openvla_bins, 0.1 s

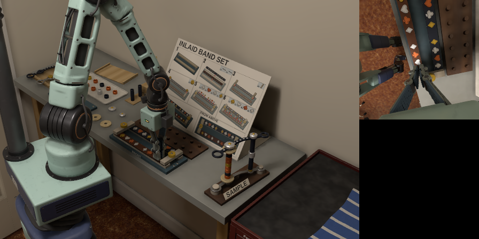R -68 111 1699, 0 83 56, 68 -41 61, 4. Base. Camera 1093, 0 -83 -56

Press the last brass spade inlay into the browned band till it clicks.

128 130 129 128 128 128 12 128 128 128
